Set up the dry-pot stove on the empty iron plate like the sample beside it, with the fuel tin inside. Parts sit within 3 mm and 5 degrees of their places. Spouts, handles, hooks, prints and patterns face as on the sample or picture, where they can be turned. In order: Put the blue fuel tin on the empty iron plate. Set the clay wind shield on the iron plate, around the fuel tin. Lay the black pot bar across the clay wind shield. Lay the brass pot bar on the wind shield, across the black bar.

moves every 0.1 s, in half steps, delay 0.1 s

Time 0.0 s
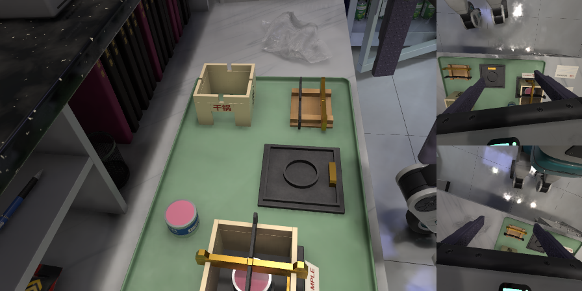C547 R583554412500600500501500400128e617500478 L545568320500600500501500400128e595512265

hold
B505500495
B518500482
B533499467
L493504504 B545498456
R497502504 B550498450
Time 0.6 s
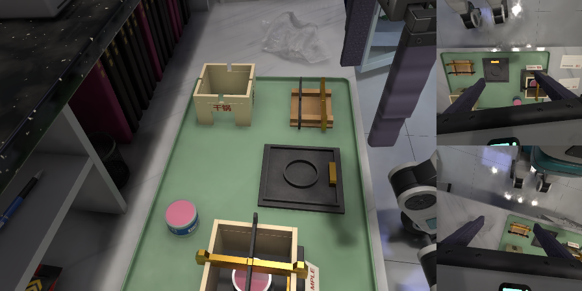C547 R575554420500600500493500400128e615500482 L528568331500600500492500400128e573512272

B548498452
B539498461
B524499476
hold
R504498495 L506496494
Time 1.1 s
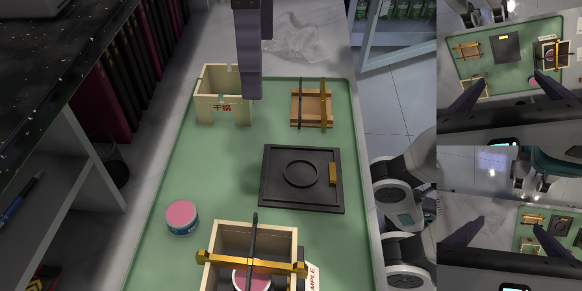C547 R564555432500600500480500402128e612500488 L507568349501600500480500402128e545512285

R503498496
hold
L496502502
hold
hold
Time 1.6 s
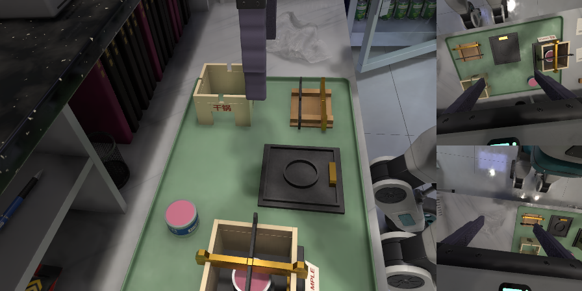C547 R565554431500600500481500402128e612500488 L508567348500600500481500402128e546512284

hold
L494508497500504500460
L485518490501510502460
L472534481501518502460
L460550476501526502500
L454558473500528504473
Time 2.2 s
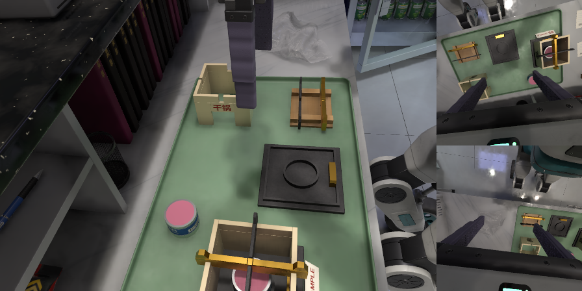C547 R565554431500600500481500402128e612500488 L504573345499600501470500404098e544517282

L450560470501530506500
L450560470502532504500
L450560470502532504500e494530489
L450562470503532505500e495526491
L450562470503532505500
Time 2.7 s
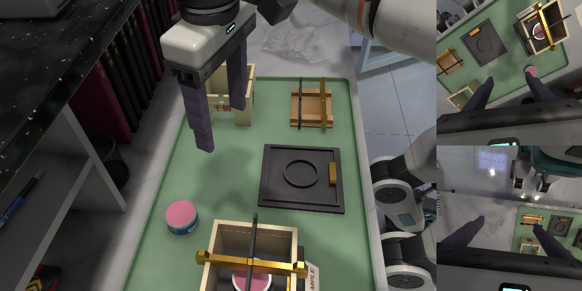C547 R565554431500600500481500402128e612500488 L491588338497600503446501416082e542525280

L450562470502530504500
L451562472502530504500
L453562471503532505500
L454562473503530505500
L459560474502524504500
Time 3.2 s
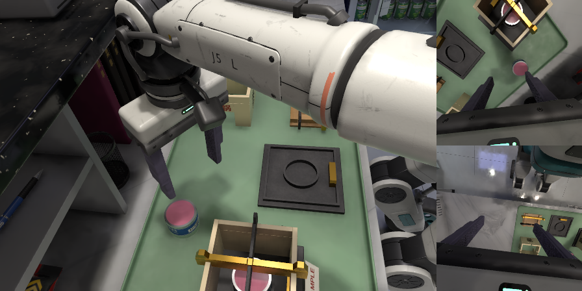C547 R565554431500600500481500402128e612500488 L476607329495600507422501438082e539537280

L470552482501520502500
L481538490501514502500
L491524496
L497512499
hold
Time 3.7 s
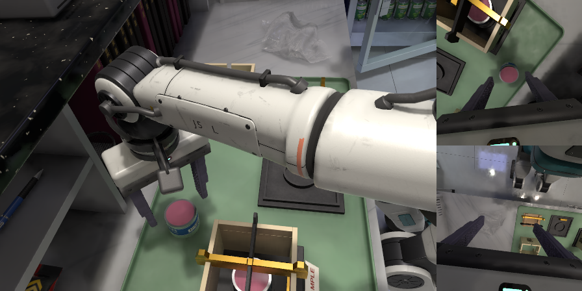C547 R565554431500600500481500402128e612500488 L470619326495599509414501449082e538543282

L500500500
hold
hold
hold
L500512500
L500524500501500502500e503502496
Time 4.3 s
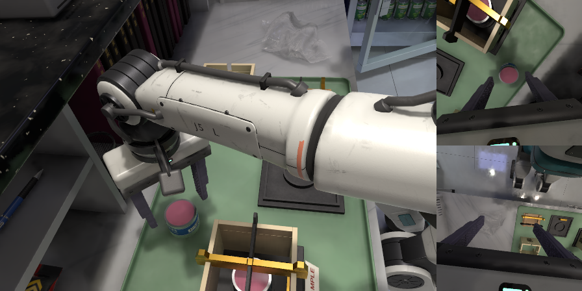C547 R565554431500600500481500402128e612500488 L470620326495599509414500448082e538543282

L500532500
L500534500
L500528500
L500518500500500500460
L501508502500500500460
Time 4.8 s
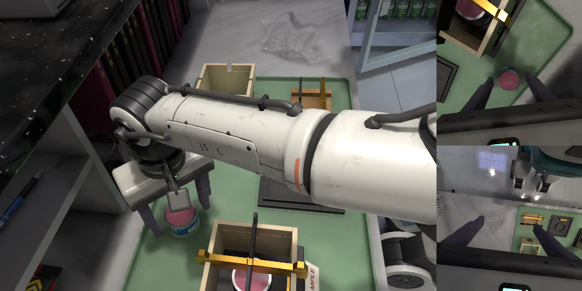C547 R565554431500600500481500402128e612500488 L470627326494599509414500448082e538546282

L501504502500500500460
hold
L500500500500500500460
L500500500500500500490
L500500500500500500490
L500500500500500500490
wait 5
L504492500500496500500
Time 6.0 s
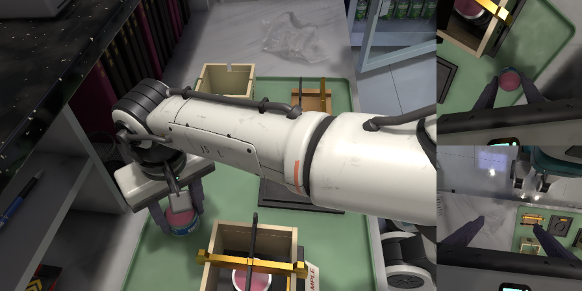C547 R565554431500600500481500402128e612500488 L470628326494599509414500448054e538546282

L511482503500490500500
L520478507500480500500
L526480511500472500500
L532484512500466500500
L534486513501464497500
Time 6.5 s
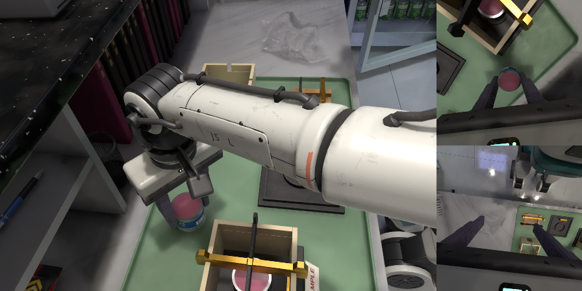C547 R565554431500600500481500402128e612500488 L475623328492599508425499434054e540542277

L535488515501462497500e508478489
L535490515500462500500e508478489
L535488515500462500500
L534490513502462499500
L534492513502462499500
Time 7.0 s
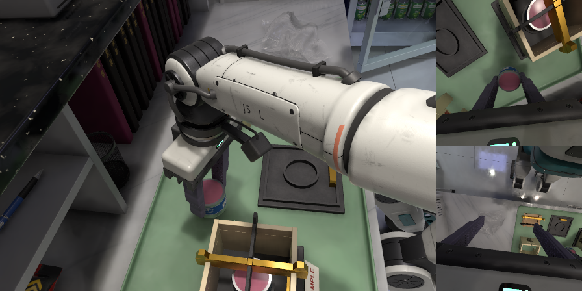C547 R565554431500600500481500402128e612500488 L485620332490599505453500412054e542538274

L535492515500462500500
L535490515499462498500
L536492512501462497500
L534492513502464499500
L534492513500464500500
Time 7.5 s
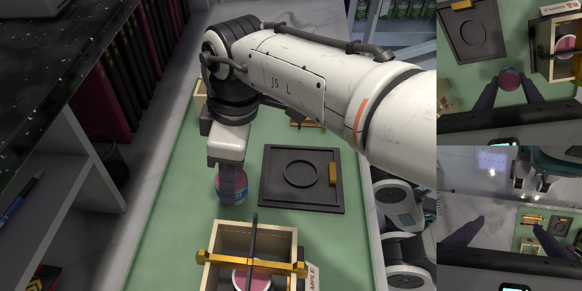C547 R565555431500600500481500402128e612500488 L495618335489599501488500401054e543536273

L537492514500462500500e499482507
L537492514500462500500
L535492515499462498500
L537494514501462497500
L537494514502462499500
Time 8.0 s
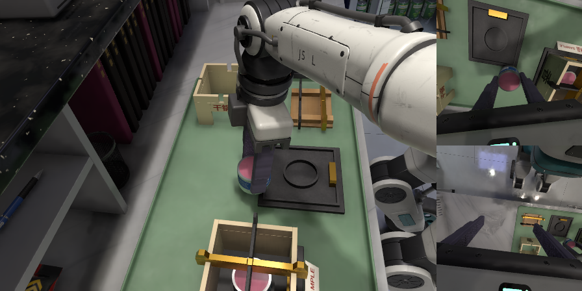C547 R565554431500600500481500402128e612500488 L505616339490599497524499403054e543533275

L537494514500462500500
L535494515500462500500
L535494515500462500500
L537496514500462500500
L537496514502464499500e497486515
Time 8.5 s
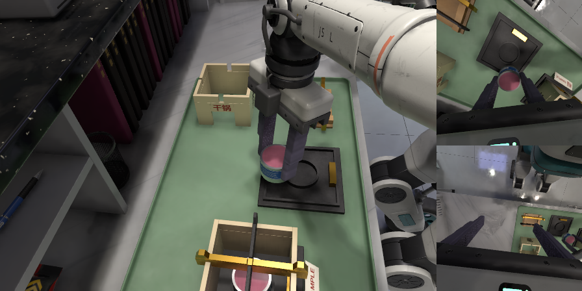C547 R565554431500600500481500402128e612500488 L515615343491599494557500418054e542531277

L535498515502464499500e496490514
L534502513500464500500e494494514
L531512511500468500500
L524518510500474500500
L514522506
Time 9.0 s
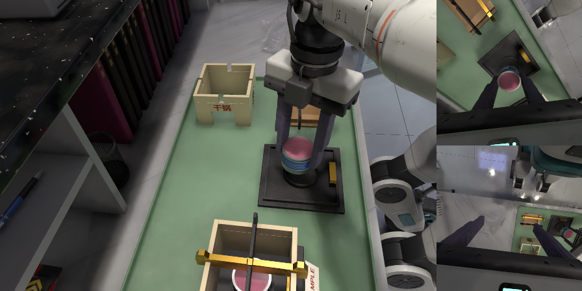C547 R565554431500600500481500402128e612500488 L524616346493599491580500440054e540530281

L504522500
L500514500
L498504501500498500500
hold
hold
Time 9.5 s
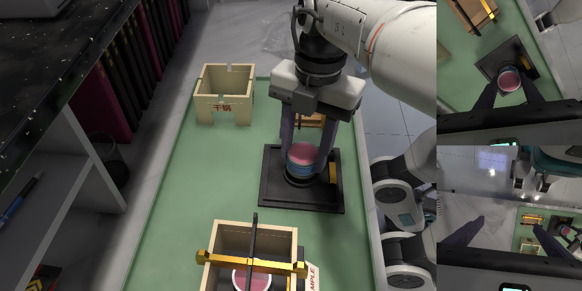C547 R565554431500600500481500402128e612500488 L525620347494599491583500444054e540531282

L500508500
L501516502500498500500
L501522502
L500522500
L500518500
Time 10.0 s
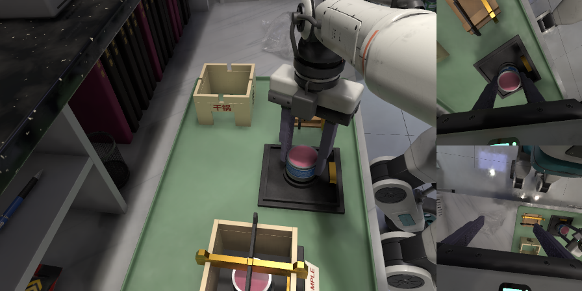C547 R565554431500600500481500402128e612500488 L525623347494599491583500445054e539533283

L500512500
L500506500
hold
hold
L500502500500500500514
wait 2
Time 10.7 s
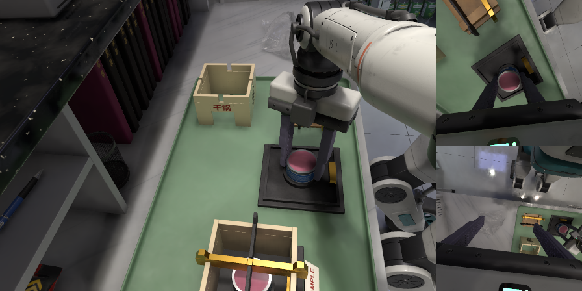C547 R565554431500600500481500402128e612500488 L525626347494599491583500444054e538534283

hold
hold
hold
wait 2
L500484500
L498466501
